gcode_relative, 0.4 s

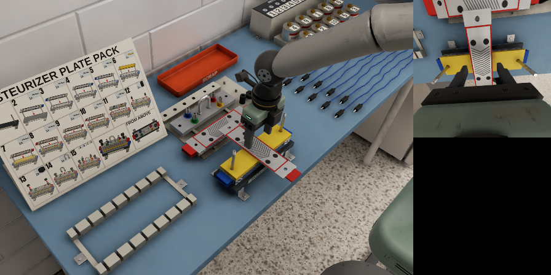R 481 218 979, 0 0 -100, -1 -100 0, 68. Base. Camera 95 825 1724, 47 -50 -73, -70 -71 4

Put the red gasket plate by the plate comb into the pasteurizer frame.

G91 G1 X-1.6 Y0.1 Z-22.0 A0.2 B0.2 C0.2 S67.6
